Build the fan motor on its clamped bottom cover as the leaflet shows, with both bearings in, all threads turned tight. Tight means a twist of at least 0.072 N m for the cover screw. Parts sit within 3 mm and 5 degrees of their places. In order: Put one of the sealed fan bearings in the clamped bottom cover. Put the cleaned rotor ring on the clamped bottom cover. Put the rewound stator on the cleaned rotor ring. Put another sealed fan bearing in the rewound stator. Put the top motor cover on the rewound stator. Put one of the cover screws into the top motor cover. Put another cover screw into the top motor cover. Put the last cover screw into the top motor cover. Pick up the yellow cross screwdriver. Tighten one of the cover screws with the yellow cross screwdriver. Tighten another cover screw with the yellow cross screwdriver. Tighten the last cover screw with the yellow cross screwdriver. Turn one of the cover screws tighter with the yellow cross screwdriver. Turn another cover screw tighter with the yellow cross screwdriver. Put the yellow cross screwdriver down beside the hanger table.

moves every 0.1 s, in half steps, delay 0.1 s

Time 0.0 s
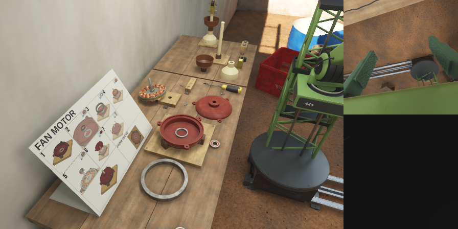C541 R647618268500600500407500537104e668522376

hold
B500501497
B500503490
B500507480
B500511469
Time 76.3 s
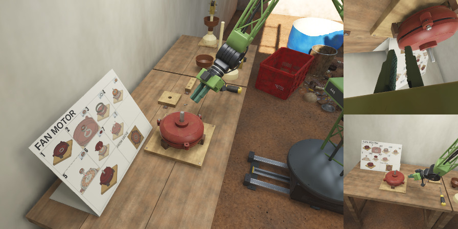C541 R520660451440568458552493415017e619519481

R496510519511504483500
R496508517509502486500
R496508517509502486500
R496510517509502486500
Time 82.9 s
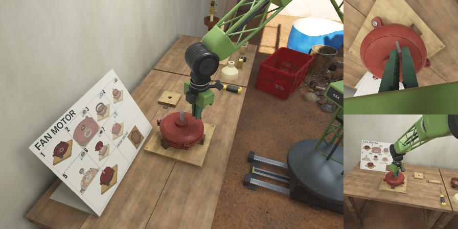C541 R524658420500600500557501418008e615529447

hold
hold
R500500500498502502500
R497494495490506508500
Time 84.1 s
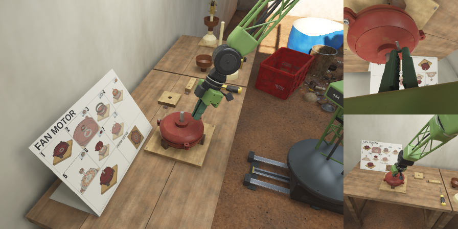C541 R520655415457587478527490404008e626517451

R492500490498522521500
R494500493502518516500
R495498497503518514500
R497500495503516514500
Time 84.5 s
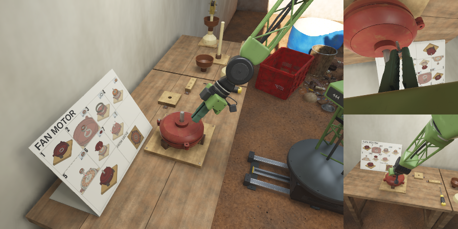C541 R517654412438577487510491401008e628517444

R495500495503516516500
R490498490507526523500
R488498484511538530500
R488500484516546535500
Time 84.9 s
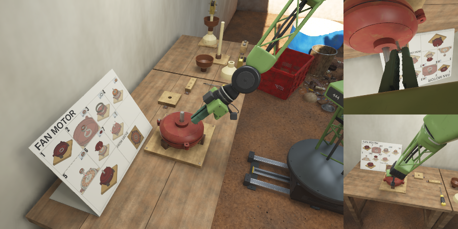C541 R516654411426568501494495400008e628520435

R489498486520548534500
R489500486523550532500
R491498488523552530500
R493500487522552526500
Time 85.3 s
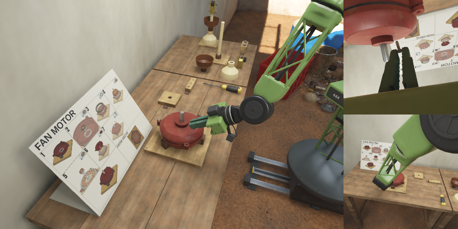C541 R514653408419549532464503407008e625529421

R493500487520554524500
R493502487519556522500
R495504487517556521500
R497504488512556518500
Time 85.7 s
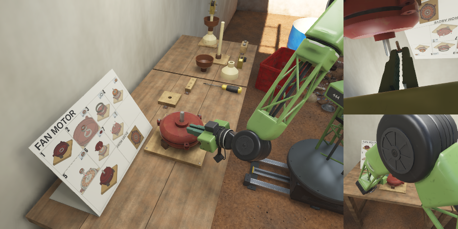C541 R512653406436526572427506432008e616553401

R497506488507556515500
R498512490505548511500
R496516493503534505500
R497520497501518504500
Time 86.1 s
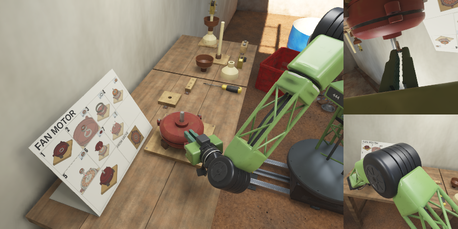C541 R512655403464518592407501464008e608572395

R498526498
R498520500
R498508500
hold
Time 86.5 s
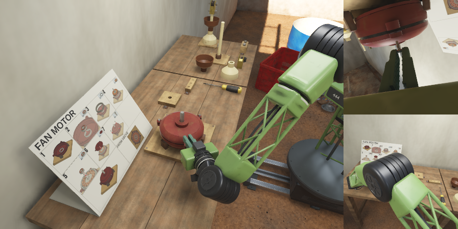C541 R512660403469517593405500468008e607576394

R500500500
hold
R500506500
R500512498
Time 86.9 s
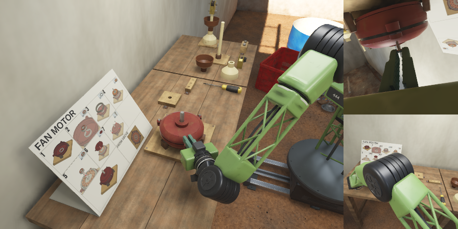C541 R512660403469517593405500468008e607577394

R498514498500500502500
R500512500
R500512500
R500514500
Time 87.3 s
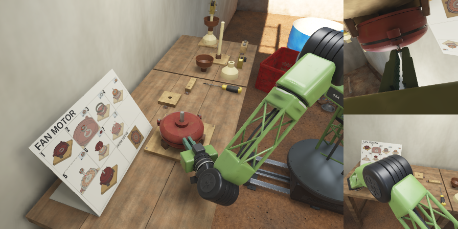C541 R512662403468517593405499468008e606579393

hold
R500504500
hold
hold
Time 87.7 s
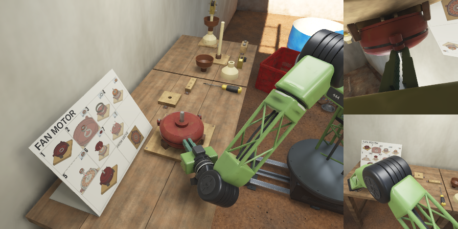C541 R512664403468517593405499468008e606579393

R498502500500500500510
R498502500500500500506
hold
hold
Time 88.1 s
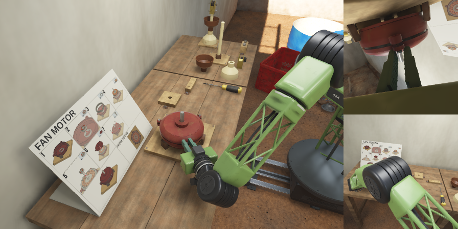C541 R512664403469516593405499468014e606580393

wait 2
R502474498
R503452495
R503444495
R499460496
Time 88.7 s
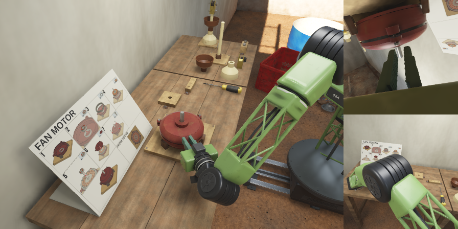C541 R512659402469517593405499468014e607576394

R500478498
R500492500
hold
hold
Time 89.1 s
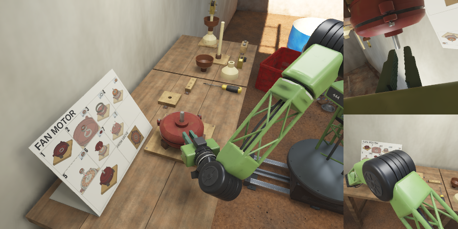C541 R512654402468517593405499468014e608573394

B499501499
B493505496
B483514490
B471525483
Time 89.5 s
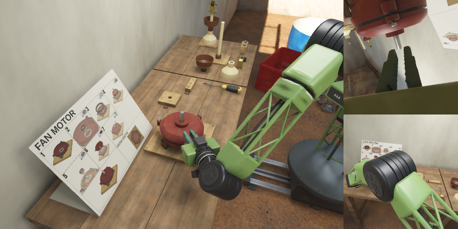C541 R515654404470517594405499470014e611573395

B462532478
B456534475
B456533475
B460530478
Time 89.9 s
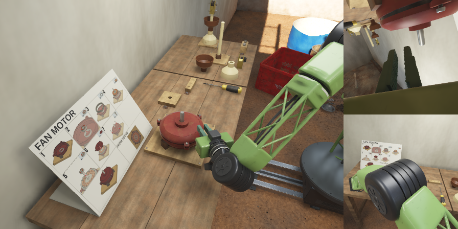C541 R531653413477517596403499476014e626573397

B469522483
B481513489
B493505495
hold
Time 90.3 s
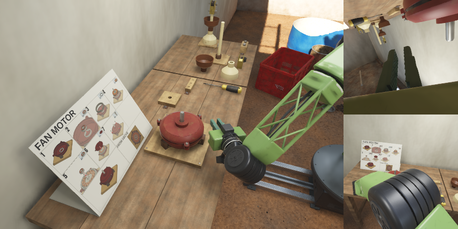C541 R539653417480517597402499480014e633573398

hold
hold
hold
hold
R501494506505488493533
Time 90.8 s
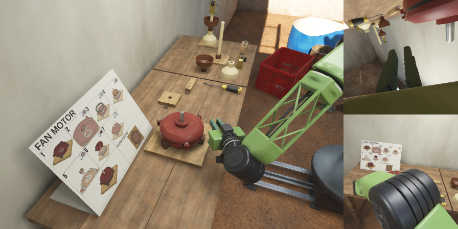C541 R539653417480517597402499480014e633573398

R505490511511474483500
R507488515515462474500
R505494515519454467500
R508494519518452463500
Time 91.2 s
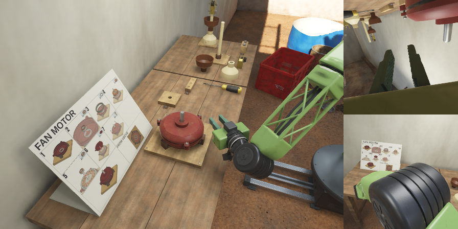C541 R540652420462512592410515460041e638562401

R510496518518452463500
R511498520518452463500
R511502520518452461500
R511500522518452461500
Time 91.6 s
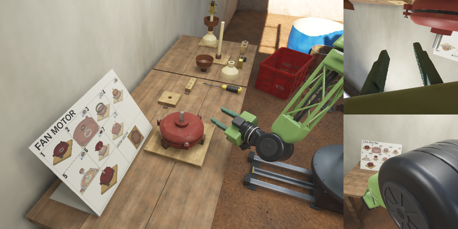C541 R542651424435514575437545436047e645547408

R513502522516452462500
R513504524516452464500
R514502526518452463500
R516504525520452463500
